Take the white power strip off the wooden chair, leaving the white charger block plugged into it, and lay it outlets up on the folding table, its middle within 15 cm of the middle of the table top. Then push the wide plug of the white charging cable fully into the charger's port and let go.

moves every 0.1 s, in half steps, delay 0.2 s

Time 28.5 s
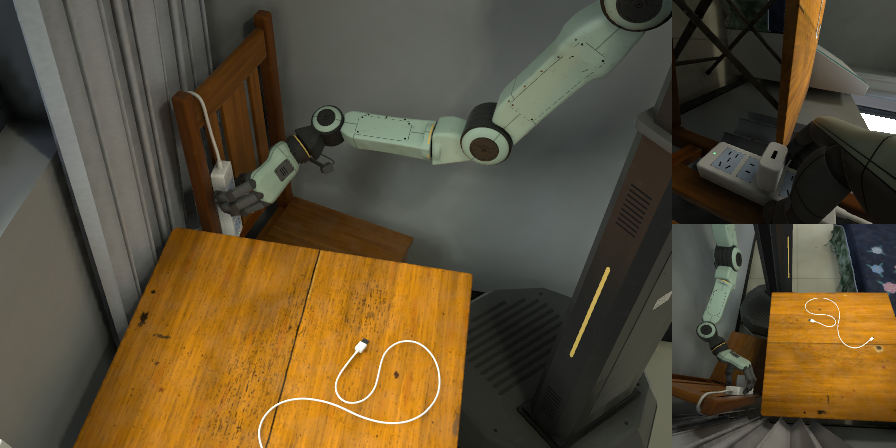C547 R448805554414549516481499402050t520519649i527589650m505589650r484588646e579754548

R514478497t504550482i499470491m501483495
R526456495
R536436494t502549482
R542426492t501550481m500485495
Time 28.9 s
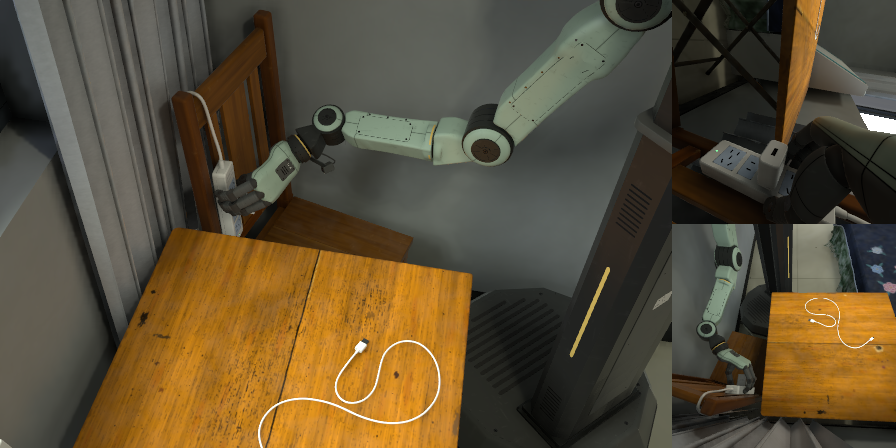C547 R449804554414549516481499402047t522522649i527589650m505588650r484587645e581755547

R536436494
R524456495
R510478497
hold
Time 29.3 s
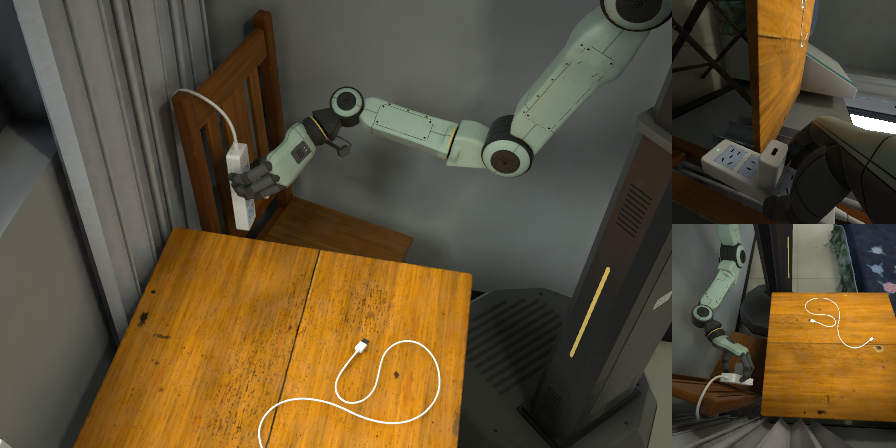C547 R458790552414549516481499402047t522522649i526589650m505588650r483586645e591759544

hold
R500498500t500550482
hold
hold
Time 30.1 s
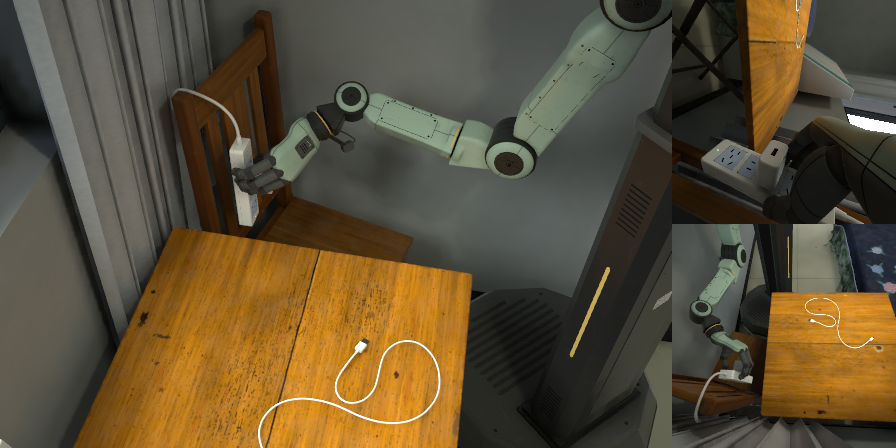C547 R459787552414549516481499402047t522522649i526589650m505588650r483586645e592759544

hold
hold
Rt499550481r501493498
hold
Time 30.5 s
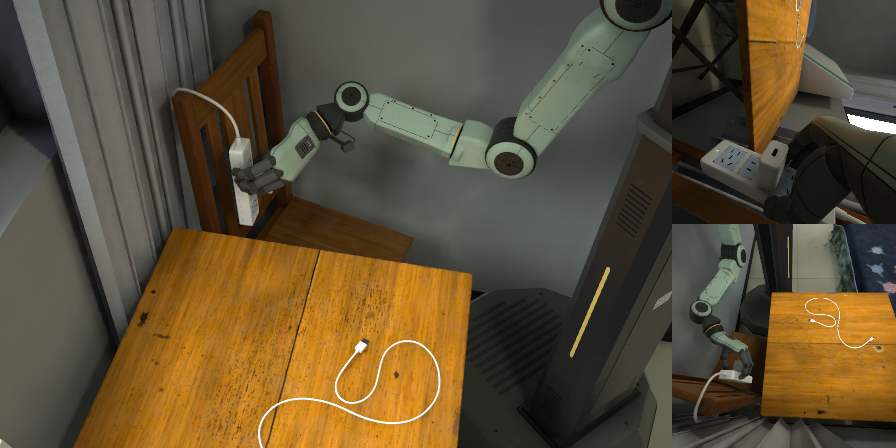C547 R459787552414549516481499402047t521522649i526589650m505588650r483587645e592759544

hold
hold
R500496500498502500500
R500486500494506496500
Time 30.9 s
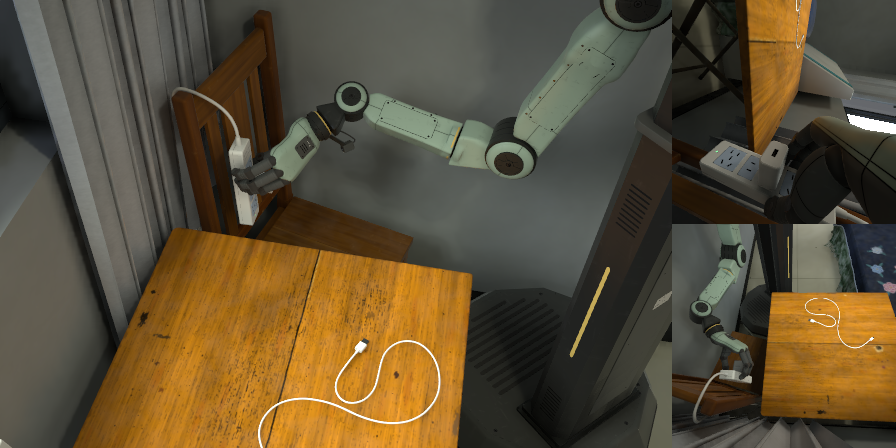C547 R459787552414549516481499402047t520522649i526588650m505588650r484587645e592759544

R500474500488510491500
R498462500483514487500
R498456500479518483500t499549482m501484495
R498452500477520481500
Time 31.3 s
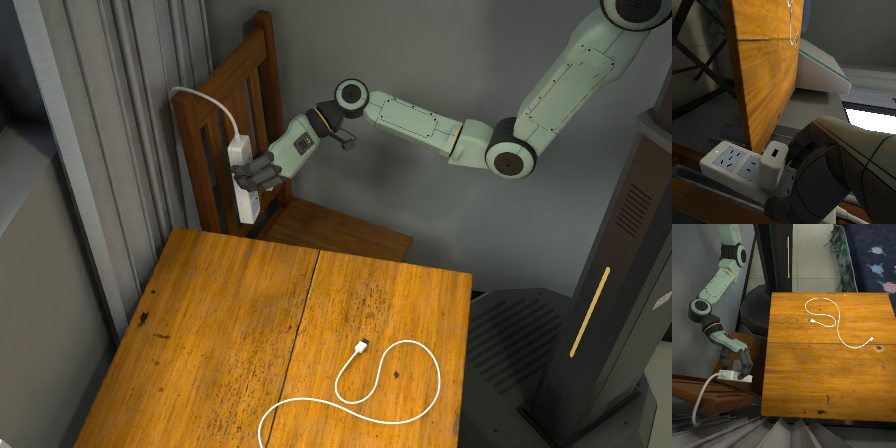C547 R459784552417553517477495403047t520522649i526588650m505588650r484587645e592759544

R498454498477520481500
R496458496477520483500
R497462490477520483500
R499470480477520481500
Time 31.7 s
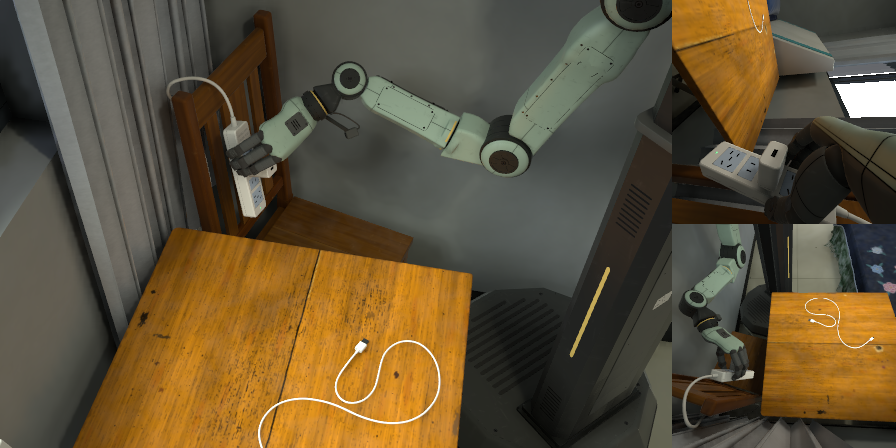C547 R459775552428567519461483409047t520522649i526588650m505588650r484587645e588758544

R500476472477520481500
R498482464477520483500
R498490456477520483500
R501500446477518481500
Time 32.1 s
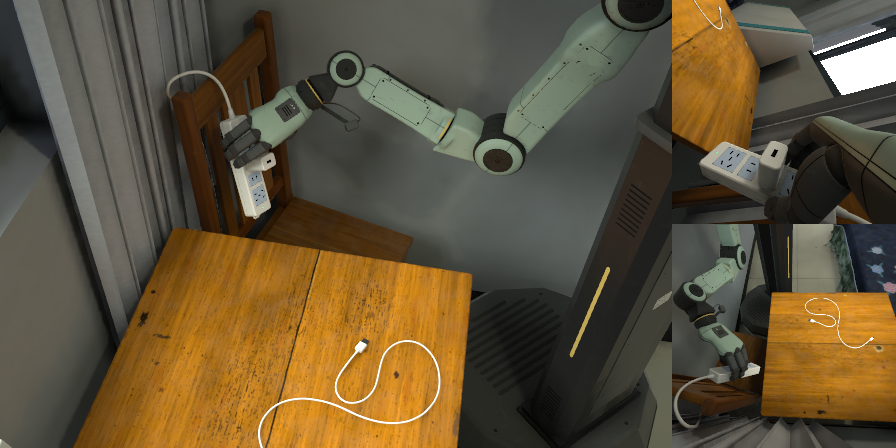C547 R459769548441579516445474421047t520522649i526588650m505588650r484587645e585757544

R502504438477518483500
R500512428477520483500
R500520422477520481500
R503524416477518481500
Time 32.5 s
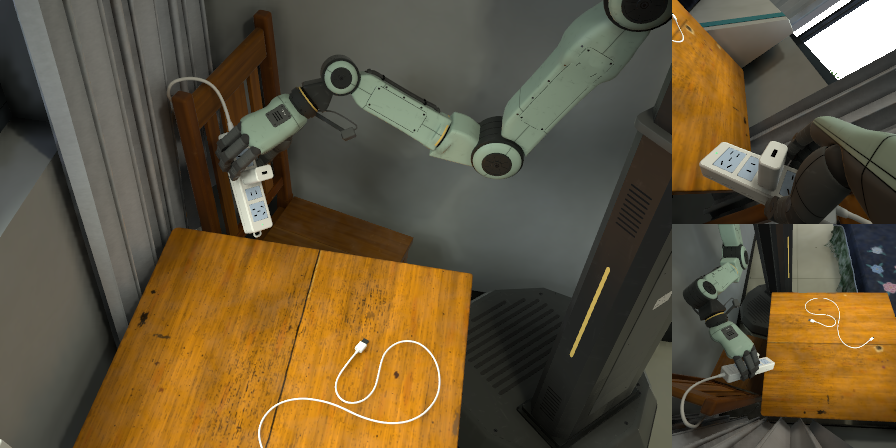C547 R459769536454588509430470435047t519522649i526588650m505588650r484588645e583756540

R503526414477518483500r501493499
R503528414477520483500
R503528414477520483500
R503532410475520481500
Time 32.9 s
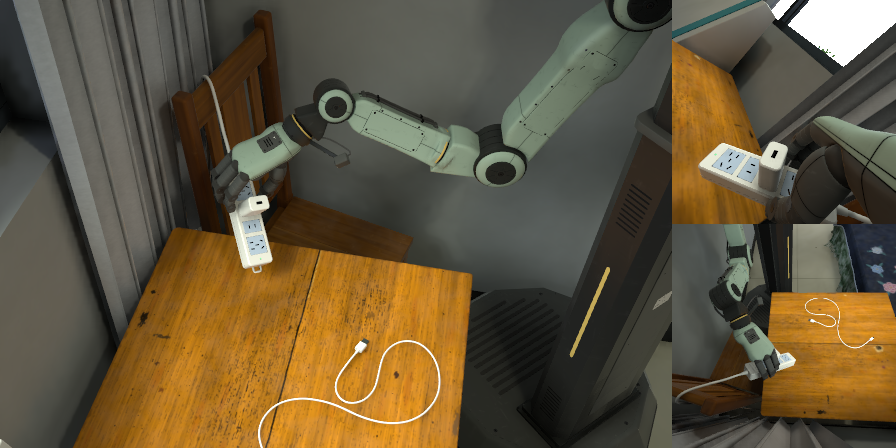C547 R460775517468595499417471452047t518522649i526588650m505588650r484588645e582756534

R503530410475520481500
R503530412475518481500t506550482
R505530412475518483500
R505530412475520483500t507550482
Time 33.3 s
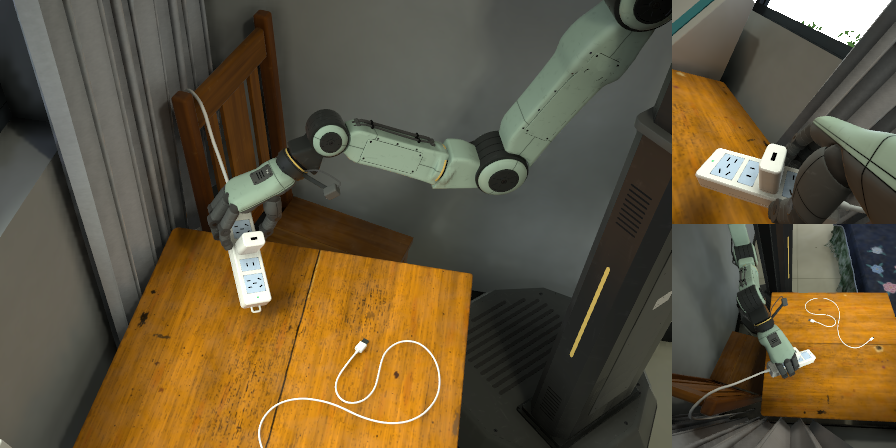C547 R460781498480597486407477471047t514522648i526587650m505589650r484590646e581755528

R503530414475522481500
R503530414475520481500t508550482
R505530418475518483500
R504532436479516487500
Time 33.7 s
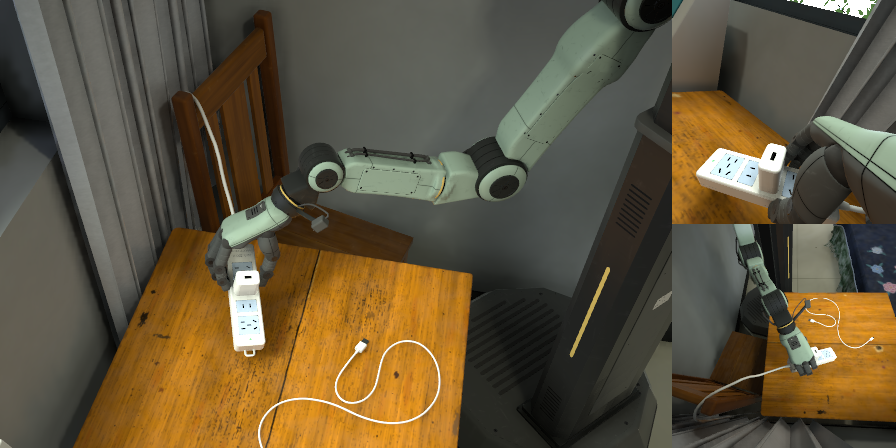C547 R461788478490595471402486488047t515522648i526587650m505589650r484590646e578754522

R502534456486512491500
R501538476492506496500t508550482
R501540488494502498500
R500540498
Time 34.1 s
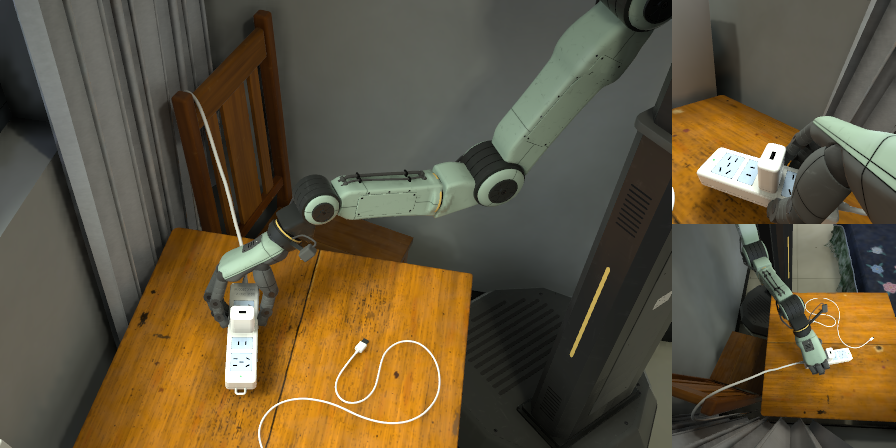C547 R461795463496591460400496501047t516522648i527587650m505589650r484590645e576752517

R502534500498502500500t505539489i500478494m501488497r500494499
R502520500t501514498i500492499m500496499r500498500
R502510500t499500500i500501500m499500500r500501500
Rt499499500m500501500
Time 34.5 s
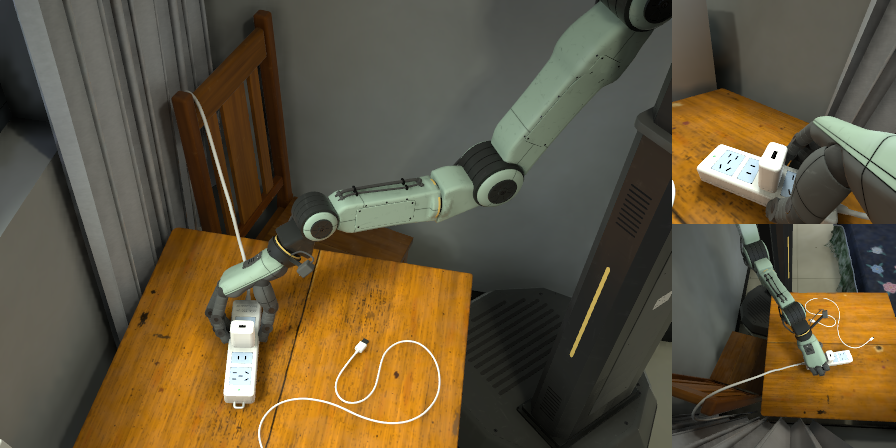C547 R461803462497590458400497502047t517522648i527587650m505588650r484589646e575751517

Rr500501500
Rt500500499i500501500m500501500r500501500
Rt500498500i500503500m500503500r500504500
Rt501494500i500507500m500507500r500508500
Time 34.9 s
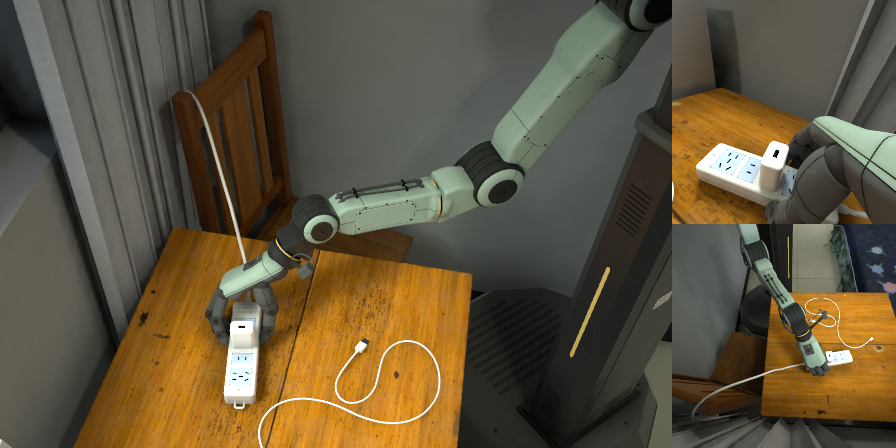C547 R461804462496590457400497503052t517519649i527589650m505590650r484590646e575751517

Rt502493500i500509500m500509500r500512499
Ri500508500m500508500r500514499
Rt502498500i500503500m500504500r499512499
Rm501500500
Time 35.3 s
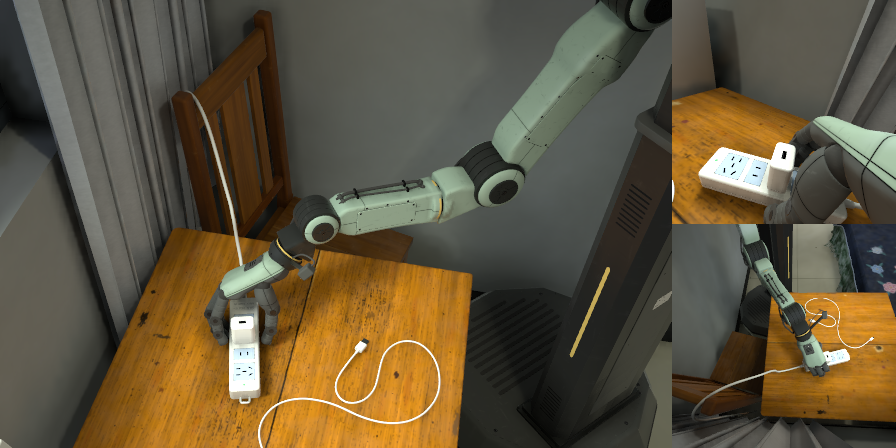C547 R462804462496590457400497503063t518514648i527596650m505597650r484597645e576752517

R500496502i500501500m501500500r499505500
R500476506t500496501i500505500m500504500r500506500
R499454512t500493501i500508500m500507500r500504501
R501436516t500490500i500510500m500510500r500504501
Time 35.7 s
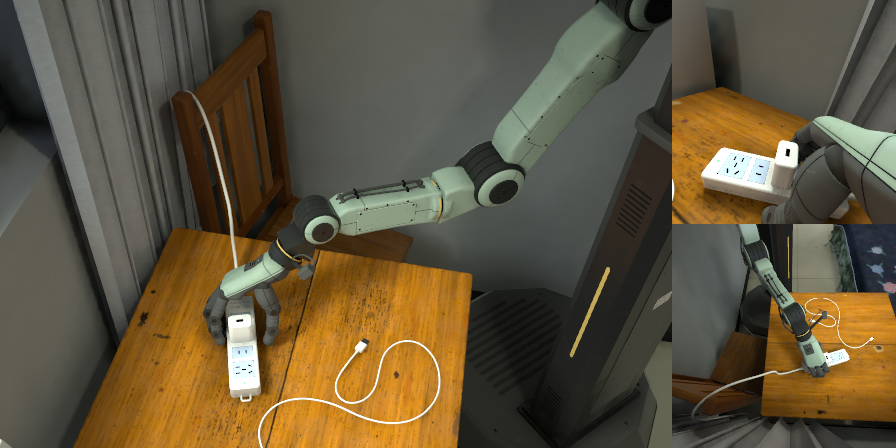C547 R462804462496590457400497503069t519512648i527600650m506600650r484609644e576752517

R503428518t500490500i500510500m500511500r500505501
R501438514t500490500i500509500m500510500r500506500
R499458510r500503500
R500478506
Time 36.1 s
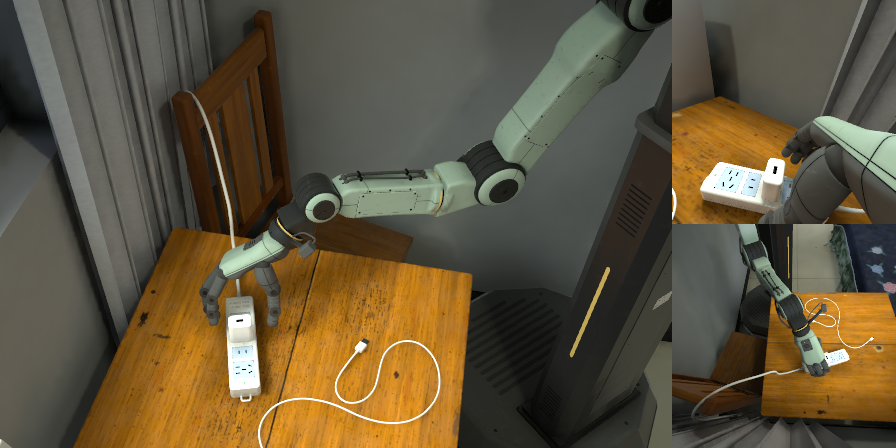C547 R462791465496590457400497503090t519502649i527611650m506611650r483615645e576752518

Rr500499500
hold
Rr500499500
hold
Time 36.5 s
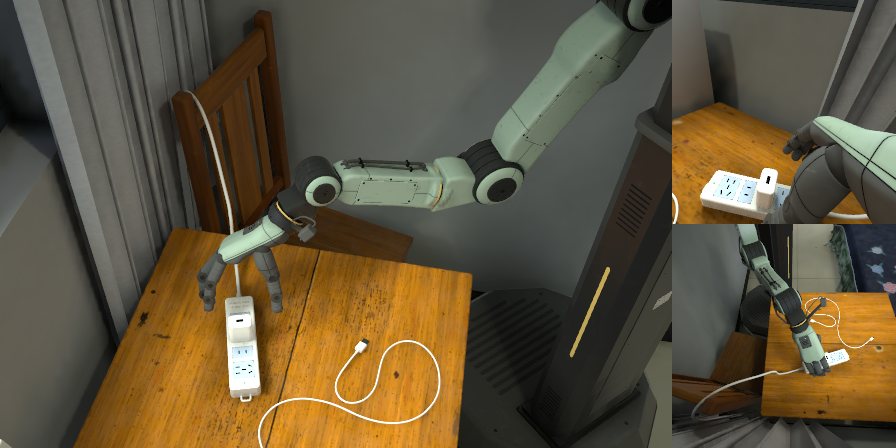C547 R462786467496590457400497503102t519495649i527617650m505617650r483619645e576752518

Ri499502500m500493499r500498500
Rt500497500i497504500m500467490r500478498
Rt500494499i494506499m501443466r501444479
Rt500493498i494506498m502448447r503436450
Rr503457443
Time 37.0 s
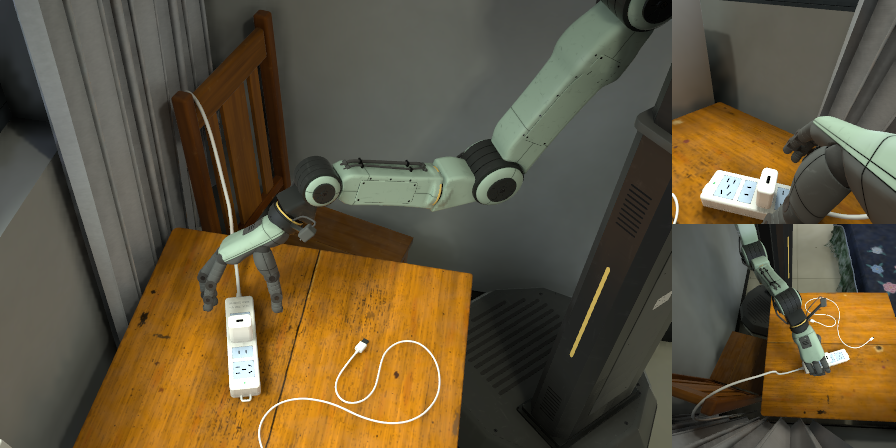C547 R462786467496590457400497503098t519494649i526619650m505605648r484611645e576752518

hold
Rm501497492
Rm501499494r500500493
Rr500501495
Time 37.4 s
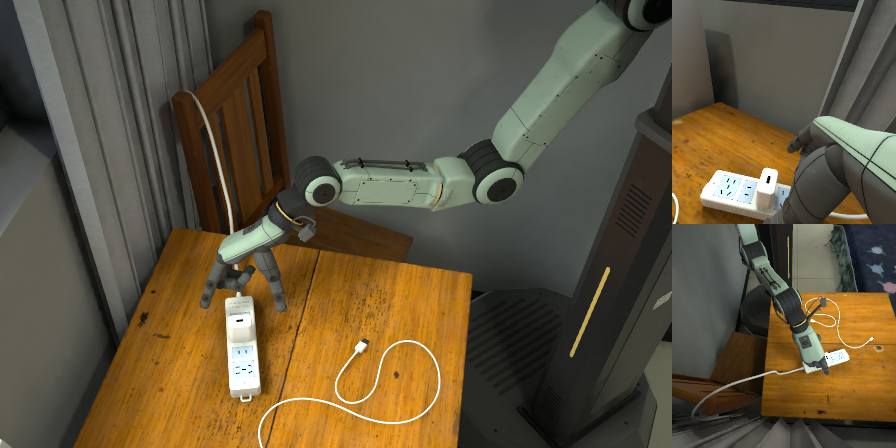C547 R462786467496590457400497503082t519488647i520625648m507553597r486548592e576752518

hold
hold
hold
R500498500
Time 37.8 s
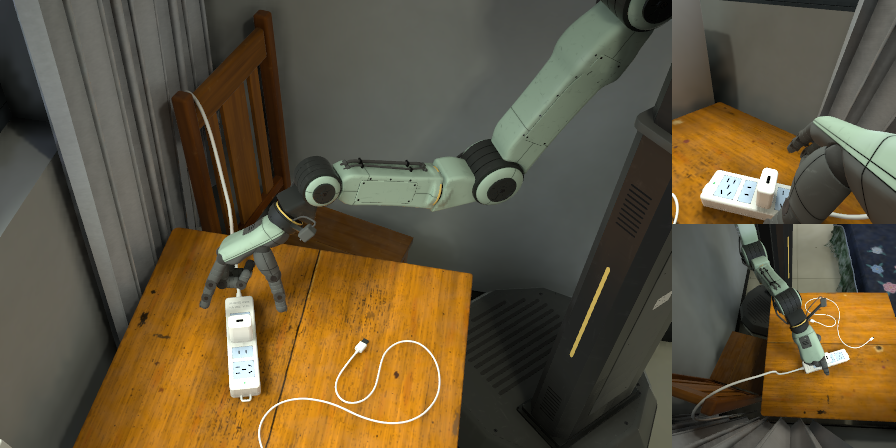C547 R462786467496590457400497503082t519487647i520625648m508552590r486548580e576752518

R500488500e500488500
R500472500e500474500
R500464500e502464500
R500470500e502468500
R500486500e502482500
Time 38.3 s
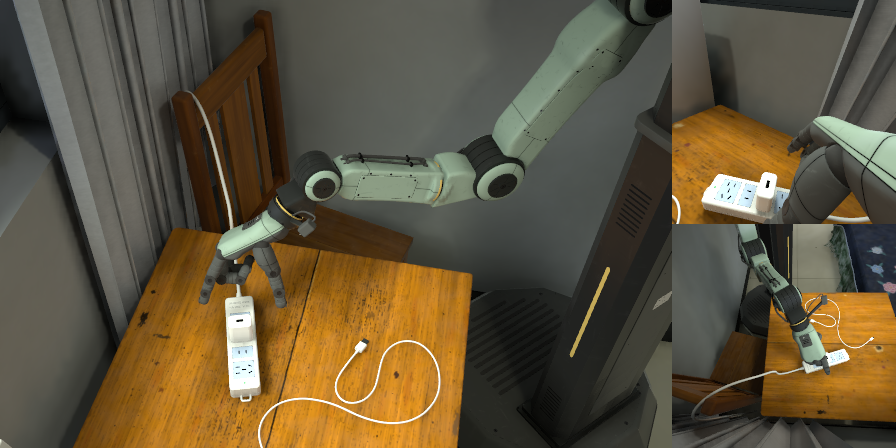C547 R462781466496590457400497503082t519487647i520625648m508552590r486548580e575749518

hold
hold
hold
hold
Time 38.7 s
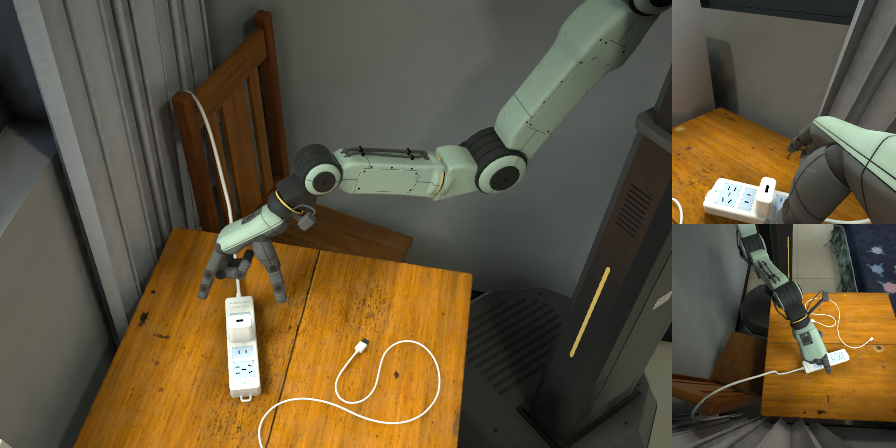C547 R462779466496590457400497503082t519487647i520625648m508552590r486548580e575745518

hold
hold
hold
hold
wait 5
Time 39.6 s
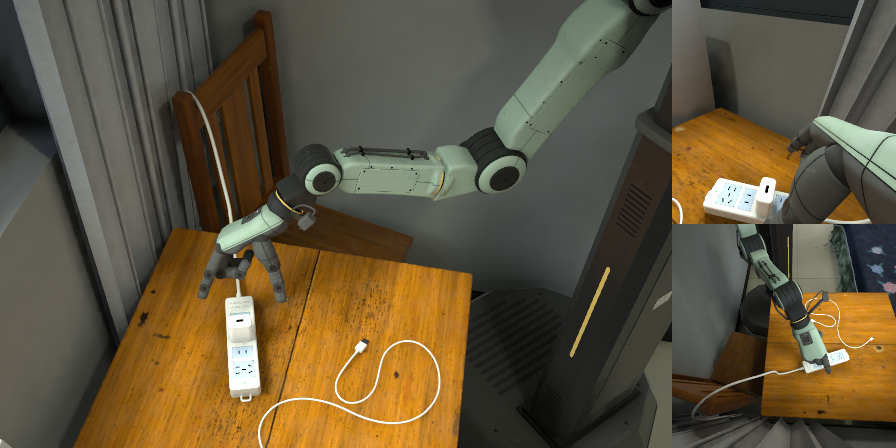C547 R462779466496590457400497503082t519487647i520625648m508552590r486548580e575745518

hold
hold
hold
hold
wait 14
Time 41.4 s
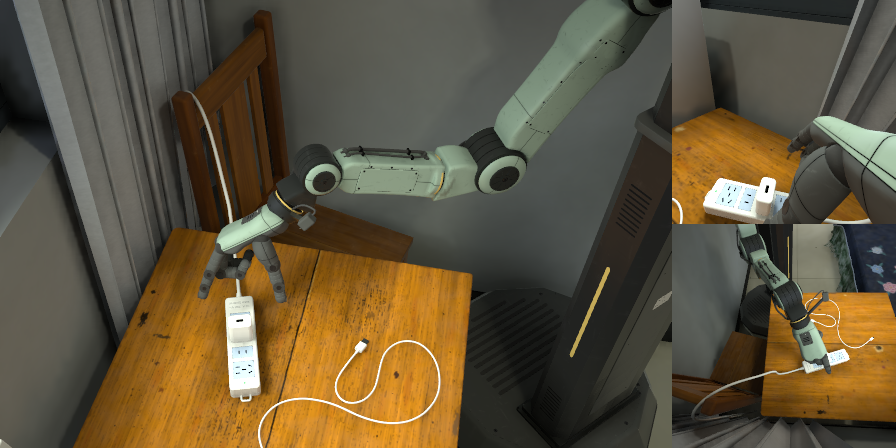C547 R462779466496590457400497503082t519487647i520625648m508552590r486548580e575745518

hold
hold
hold
hold
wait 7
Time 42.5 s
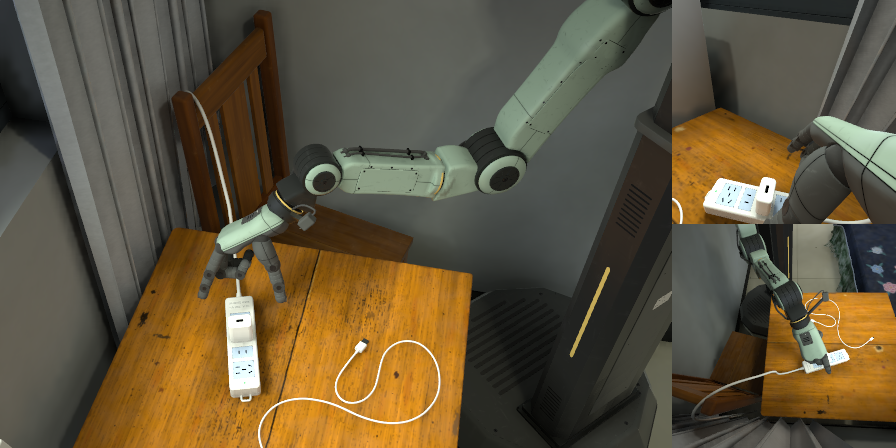C547 R462779466496590457400497503082t519487647i520625648m508552590r486548580e575745518

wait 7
R526508499508506496500t501507502i500492502
R550516497518514493500t501511502i500489502
R564522494524518493500t500513501i499487501
R570524494529518492500t500512500i500489500
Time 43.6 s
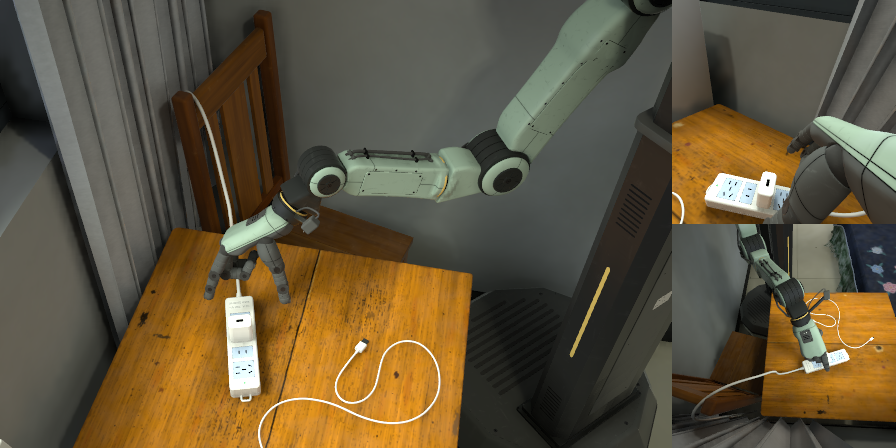C547 R466780467497592461400499506076t519491648i520621649m508552590r486548580e577745518

R572528494529518490500t500510500i500489500
R570528494529518490500t500509500i500490497
R570530496529520490500t500509496i500489491
R570532496527520489500t500510489i501490486
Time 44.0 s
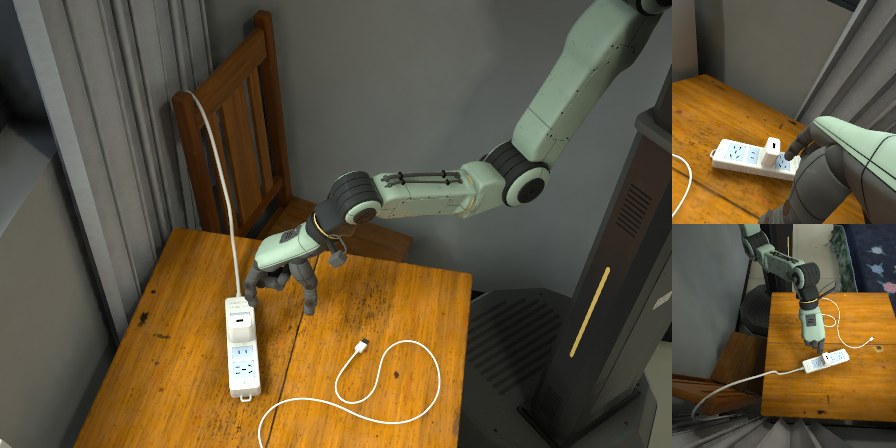C547 R481786466499598481402503520053t520506649i520605650m508552590r486548580e586749514

R570532494527518489500t501510484i502491484
R568532494529518490500i502491489
R568534494529518490500t502506490i502491495
R568534494529518490500t501507495i501491499
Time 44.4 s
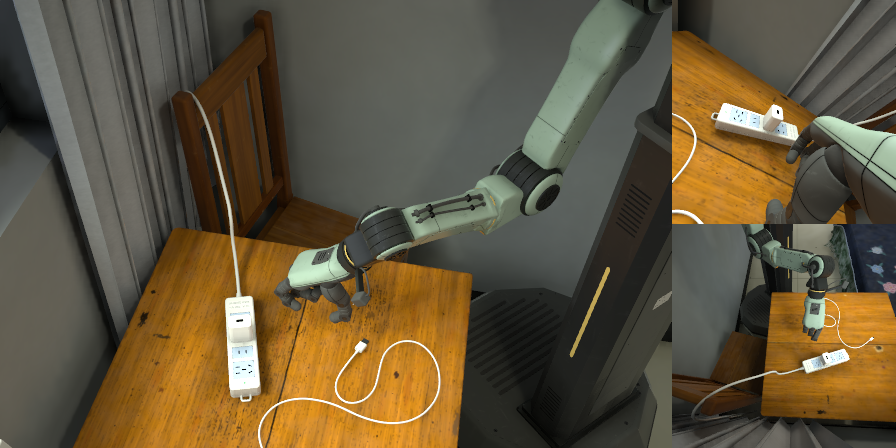C547 R496793466505600500406504535033t521519636i521590633m508552590r486548580e591750510

R568534496529518490500t501510497i501495500
R566532496527518491500t500509499i500496500
R556528495523516491500t500503500i500499500
R542520496516512493500t500501498i501492497m500500498r500500498
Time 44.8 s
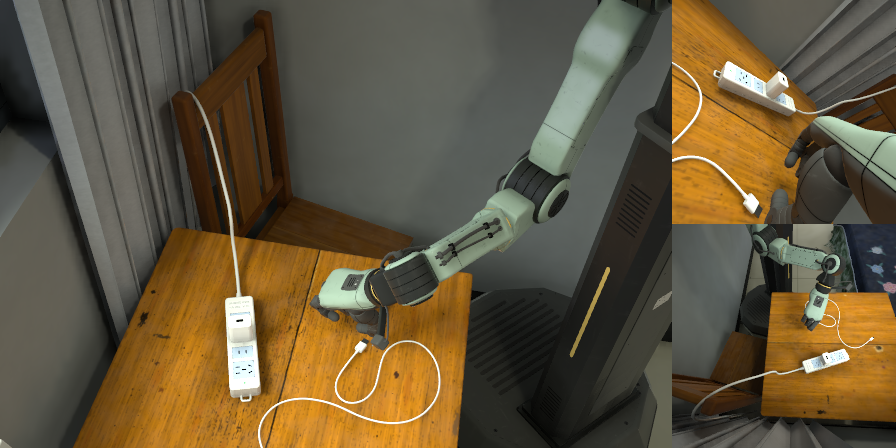C547 R512800466513597520412502548019t522528629i523581630m508552590r486548580e594749504

R522510497508506496500t500497500i500499500m500501500r500500499
R508504500504502498500t501501500
Rt501504499i500499500m499500500
Rt501514496i502489495m500500496r500501498
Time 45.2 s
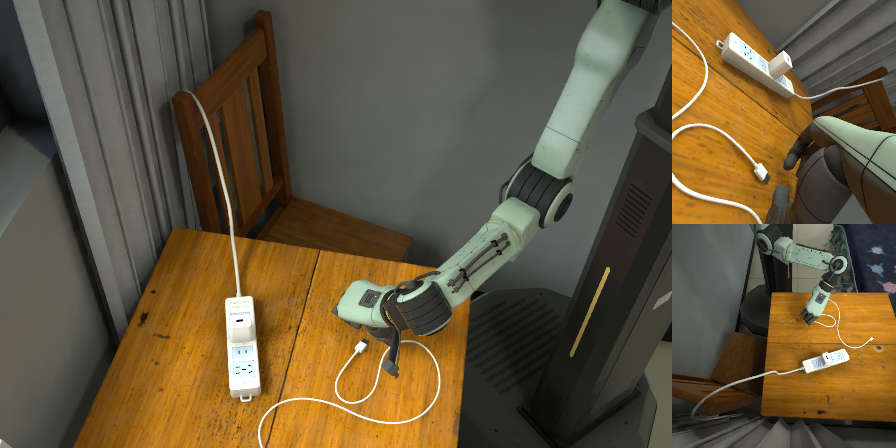C547 R519804465518594528416499555016t522530628i524577630m508552589r486548579e594748500

R498502498t500501500i500502500m500499500r500500501
R493512490i499505502m500500501
R489522481t499495502
R489526479498502500500
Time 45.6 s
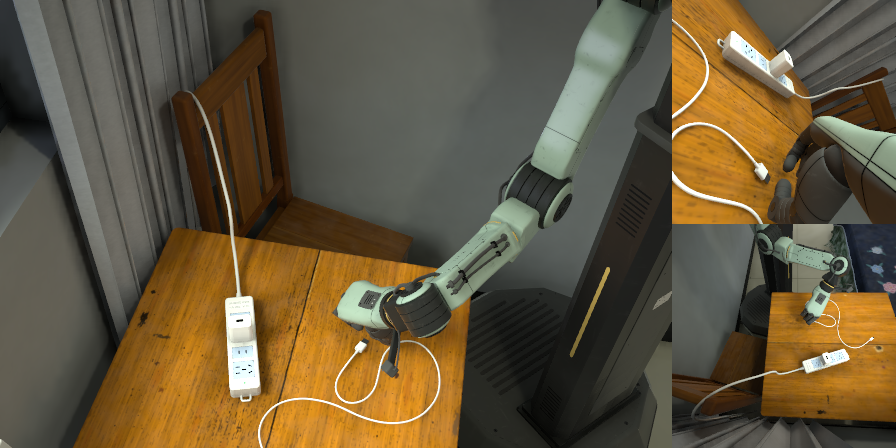C547 R519804465518594529416499555004t523539626i524572627m508552587r486549578e594748500

R491526485
R494524494500500500500
R498520498
R500512500
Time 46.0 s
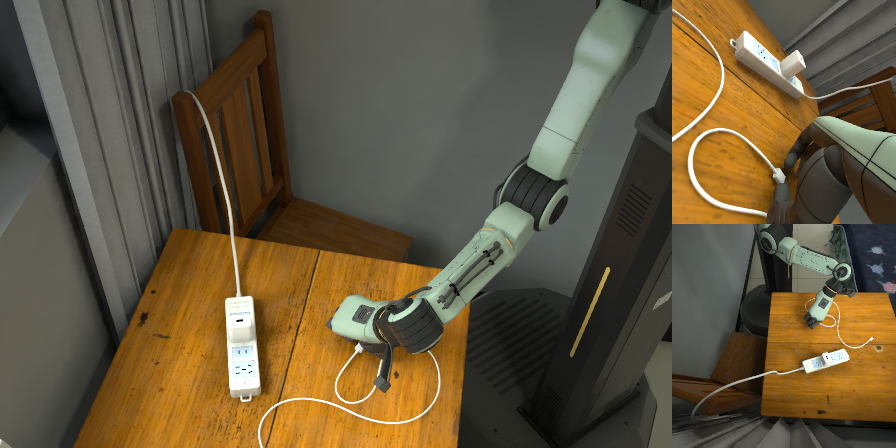C547 R517810461519594528417500556013t522534628i523579630m508552589r486548580e590745496

Rt500501500i500499501
Rt500505500i500496501
hold
hold
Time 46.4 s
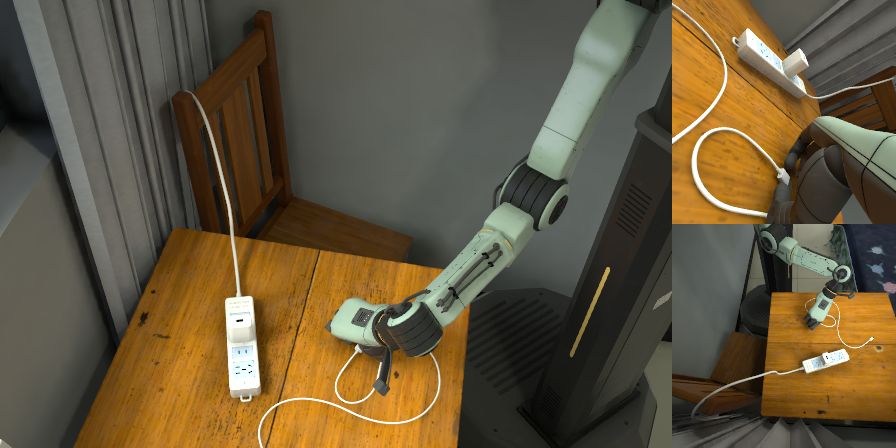C547 R517811461518594529417499556012t522534628i523578629m508552589r486548580e590744495

Ri500496501
hold
Rt500501500i500496501
Rt500502500i500496501
